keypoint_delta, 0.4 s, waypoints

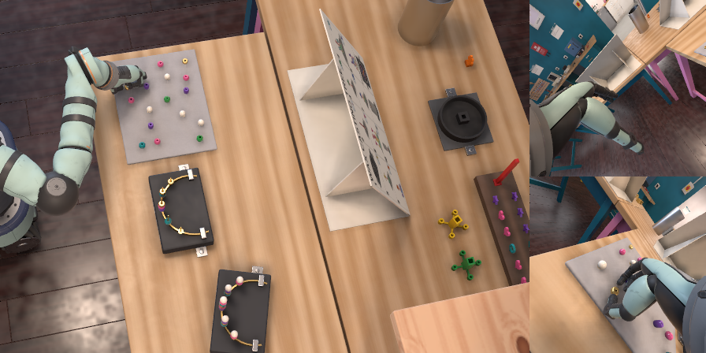R -146 1873 980, 0 100 0, 91 0 41, 12, tips 14 22 90, 14 56 92, 5 37 62. L -310 1559 1346, 0 100 0, -94 0 -34, 81, tips 13 10 103, 18 -89 104, 3 -90 105. Base. Camera 1874, 9 92 38, 100 -9 0

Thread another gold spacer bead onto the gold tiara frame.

R499504500504499502496499498t500502500i500497500m500500499 L500500500
